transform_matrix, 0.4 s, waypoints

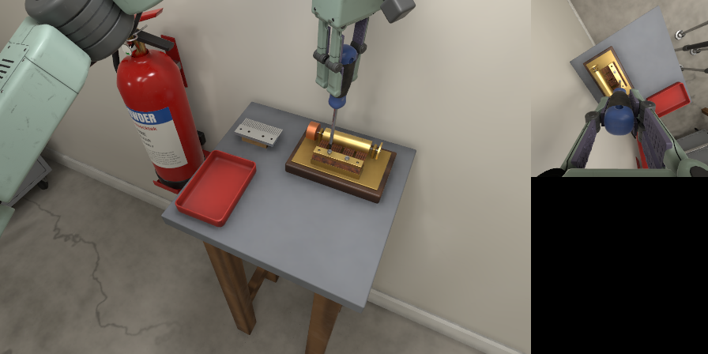R 564 -461 232, 0 0 -100, -61 79 0, 31. Base. Camera 116 -397 547, 62 8 -78, 7 -100 -5
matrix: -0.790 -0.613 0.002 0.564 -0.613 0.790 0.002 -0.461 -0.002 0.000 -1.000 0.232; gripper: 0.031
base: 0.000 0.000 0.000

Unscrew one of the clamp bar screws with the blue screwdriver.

matrix: -0.948 0.317 0.001 0.563 0.317 0.948 0.000 -0.463 -0.001 0.000 -1.000 0.231; gripper: 0.021
